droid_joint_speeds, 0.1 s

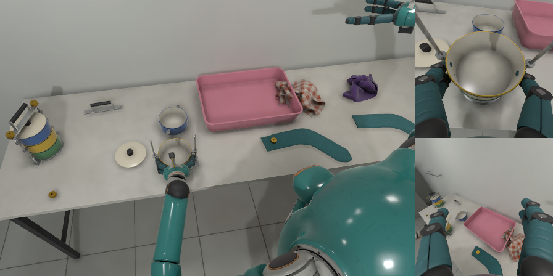R joints 26 83 49 125 -93 84 -57, 386 -375 573, 93 22 -29, 20 -98 -9, 126, tips 0 -75 146, 12 74 147, -12 74 147. L joints 33 50 -34 105 36 -41 115, 571 184 86, 73 -39 -56, -45 -89 3, 115, tips 0 68 146, 12 -65 147, -12 -62 147. Torso joints 481. Base. Camera 57 427 987, 47 -36 -81, -61 -80 0

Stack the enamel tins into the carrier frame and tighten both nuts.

[0.00, 0.00, 0.01, 0.00, 0.00, 0.00, 0.00, 0.00, 0.000, 0.000, 0.000, 0.000, 0.000, 0.000, 0.000, 0.000, 0.000, 0.00, 0.00, 0.01, 0.01, 0.00, 0.00, 0.00, 0.20, 0.000, 0.177, -0.024, 0.000, -0.168, -0.017, 0.000, -0.132, -0.018, -0.001, 0.000, 0.000, 0.00]
